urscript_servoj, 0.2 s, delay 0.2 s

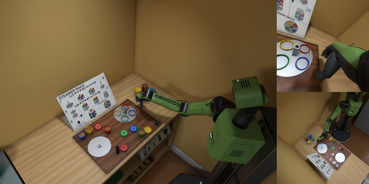R joints 23 33 85 -88 55, 547 -469 104, 0 0 -100, 46 -89 0, 67, tips 15 6 124, 24 88 125, 6 88 125, -10 40 66. Torso joints 719. Base. Camera 475 610 1259, 6 -72 -69, -99 -12 4
servoj([0.4084, 0.5687, 1.4782, -1.5424, 0.9538])
rq_move(76)
set_thumb([0.015, 0.006, 0.124])
set_index([0.024, 0.088, 0.125])
set_middle([0.006, 0.088, 0.125])
set_ring([-0.010, 0.040, 0.066])
set_torso([0.719])
set_base([0.000, 0.000, 0.0000])

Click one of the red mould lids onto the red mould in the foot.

servoj([0.4274, 0.4434, 1.5088, -1.4567, 0.7059])
rq_move(77)
set_base([0.000, 0.000, -0.0001])
